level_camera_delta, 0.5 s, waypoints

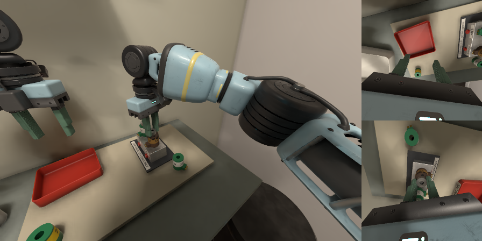R -96 233 333, 0 100 0, -52 0 -85, 24. L -319 178 247, 0 100 -1, 98 0 19, 60. Base. Camera 366, 0 51 86, 100 0 0

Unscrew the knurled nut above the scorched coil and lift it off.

R500500500500381500490 L500500500 B500500500
